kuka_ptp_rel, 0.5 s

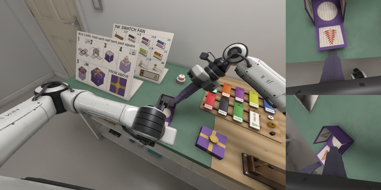R joints 65 33 -56 81 -84 90 27, 502 -85 100, -14 55 -82, 22 -79 -57, 0. L joints 68 17 -87 124 -130 96 89, 355 -10 28, 32 -11 -94, -23 -97 4, 0. Torso joints 373. Base. Camera 148 13 492, 67 11 -73, 17 -99 0

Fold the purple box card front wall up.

L: PTP_REL {A1 4.80, A2 -0.26, A3 6.61, A4 -6.31, A5 5.65, A6 -1.34, A7 -6.80}
